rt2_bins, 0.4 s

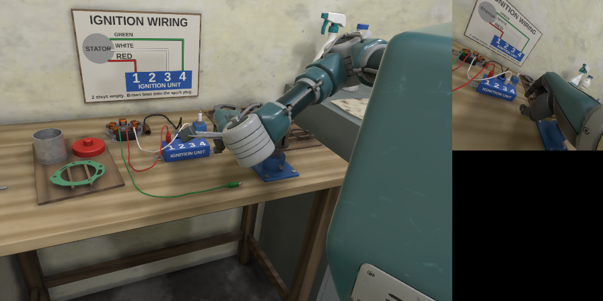R 492 -216 81, 46 -30 -84, 61 -58 54, 10, tips 15 29 124, 15 64 125, 6 44 74, -10 40 66, -21 39 60. Base. Camera 59 288 427, 55 -68 -48, -75 -65 8

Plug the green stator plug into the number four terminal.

0 104 136 122 86 169 121 229 128 128 128 128 128 128 128 128 128 128 128 128 128 128 128 128 128 128
